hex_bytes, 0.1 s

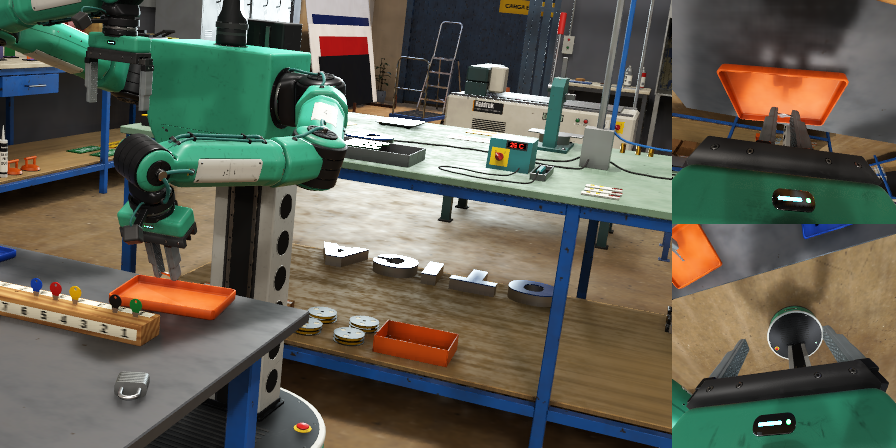R -393 208 1679, 0 100 0, -91 0 41, 110. L -234 439 1385, 13 91 40, -95 0 31, 19. Camera 499, 2 24 97, 100 -9 0

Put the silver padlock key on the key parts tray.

7FB8048048008008000008337F787B7F67C4805FF2
